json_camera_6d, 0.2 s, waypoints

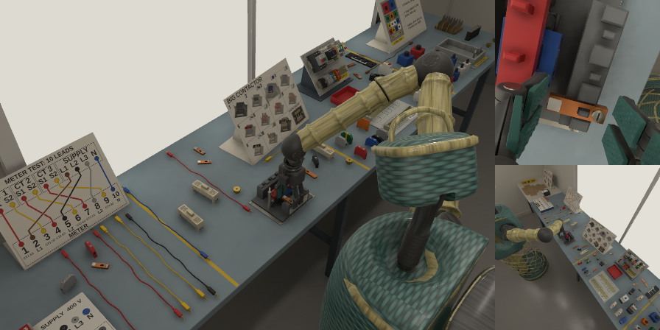R 151 115 1686, 0 75 67, 71 47 -52, 64. Base. Camera 1298, 0 -74 -67
{"arm": {"position": [0.151, 0.115, 1.686], "rotation": [0.703, -0.473, 0.532, 0.712, 0.470, -0.523], "gripper": 0.064}, "base": [0.000, 0.000, 0.000]}

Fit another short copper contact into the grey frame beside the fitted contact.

{"arm": {"position": [0.151, 0.092, 1.665], "rotation": [0.696, -0.479, 0.536, 0.718, 0.466, -0.517], "gripper": 0.064}, "base": [0.000, 0.000, 0.000]}
